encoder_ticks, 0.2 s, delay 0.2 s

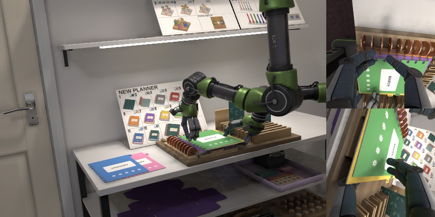R joints -55 -4 93 -6 -73 21, 409 153 839, 69 48 -55, 45 31 84, 28, tips 0 -23 146, 12 21 147, -12 21 146. L joints 22 -11 114 17 -66 153, 434 335 876, 0 1 -100, 100 -4 0, 23, tips 0 21 146, 12 -19 147, -12 -19 146. Torso joints 697. Base. Camera -796 1016 1295, 89 -41 -21, -43 -90 -8
1426,2005,3107,1980,1213,2287,28,0,-23,146,12,21,147,-12,21,146,2301,1917,3343,2239,1299,3793,23,0,21,146,12,-19,147,-12,-19,146,697,0,0,2048

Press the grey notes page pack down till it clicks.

1426,2006,3107,1980,1213,2287,23,0,-18,145,12,21,147,-12,21,146,2296,1940,3337,2235,1283,3801,102,0,63,146,12,-62,147,-12,-63,147,697,0,0,2048
